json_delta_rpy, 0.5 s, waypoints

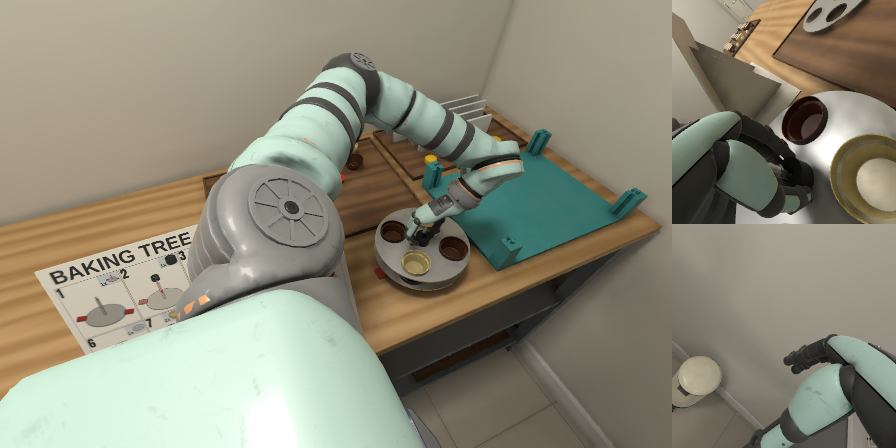R 402 -541 383, 0 0 -100, 100 0 0, 81, tips 13 -10 103, 18 89 104, 3 90 105. L 354 392 88, -1 -1 -100, 99 -12 -1, 26, tips 13 -19 104, 17 -58 105, 3 -57 106. Base. Head 67 48. Camera 36 72 612, 24 61 -75, 92 -39 -3

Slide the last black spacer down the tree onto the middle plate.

{"right": {"position": {"x": -0.3, "y": -0.1, "z": 0.0}}, "left": {"position": {"x": -0.4, "y": 0.1, "z": -0.2}, "rotation": {"roll": 0.0, "pitch": -0.1, "yaw": 0.0}, "grip": 0.46, "thumb": {"thumb_x": -0.1, "thumb_y": 5.9, "thumb_z": 0.1}, "index": {"index_x": 0.0, "index_y": -6.3, "index_z": 0.1}, "middle": {"middle_x": 0.0, "middle_y": -7.6, "middle_z": 0.0}}}
